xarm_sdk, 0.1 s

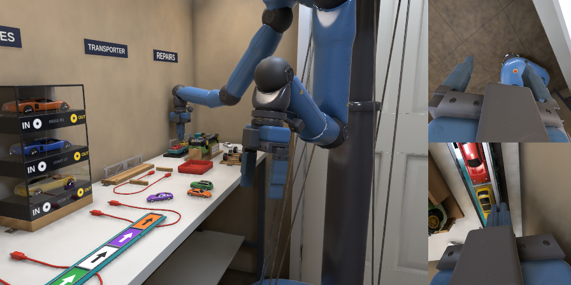R 438 -624 75, 1 0 -100, 88 -48 1, 4. L 312 413 144, 13 11 -98, 29 -96 -7, 94. Base. Camera 486 1031 356, -13 -97 -19, -99 13 -1
right.set_servo_cartesian([438.2, -624.0, 75.1, 179.7, 0.0, 61.5])
right.set_gripper_position(38)
left.set_servo_cartesian([311.6, 413.1, 143.6, -175.9, -9.3, 16.0])
left.set_gripper_position(850)
base.move(0.0, 0.0, 0.0)

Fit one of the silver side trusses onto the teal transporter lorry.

right.set_servo_cartesian([438.4, -624.0, 70.8, 179.7, 0.0, 61.5])
right.set_gripper_position(0)
left.set_servo_cartesian([311.7, 413.2, 143.6, -175.9, -9.3, 16.0])
base.move(0.0, -0.1, 0.0)
